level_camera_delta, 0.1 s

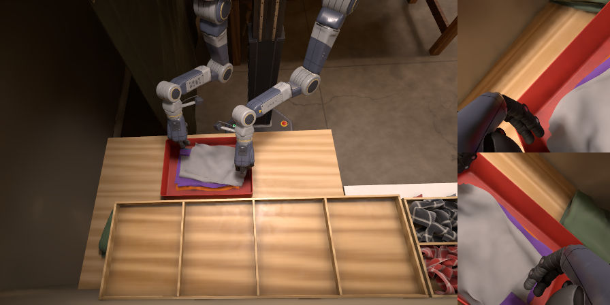R -240 972 511, -1 98 21, 5 21 -98, 24, tips 15 27 124, 23 66 125, 6 66 125, -10 40 66, -21 39 60. L -4 1018 404, 9 99 6, 13 -7 99, 25, tips 15 -27 125, 24 -66 126, 7 -67 125, -10 -40 66, -21 -39 60. Base. Camera 1134, -5 91 41, 100 6 0

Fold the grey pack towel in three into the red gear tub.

R500500500500500500499t500499500i500500500m500499500r500500500l500500500 L500523486494500498500t500500500m500500500r500500500l500500500 B500500500
